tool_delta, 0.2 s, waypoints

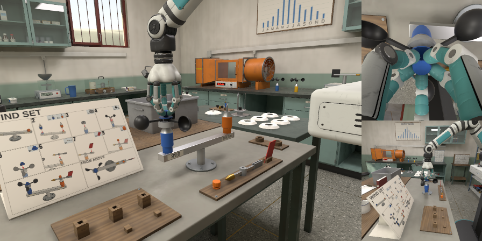R -53 139 755, 0 100 1, 99 0 -16, 18, tips 0 -18 146, 17 -6 145, 10 14 146, -10 13 145, -16 -5 146. Base. Camera 380, -1 22 97, 100 3 0

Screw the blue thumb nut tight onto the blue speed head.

R500501502500500518485t500514492i482508489m490484489r510485490l519502489 B500500500
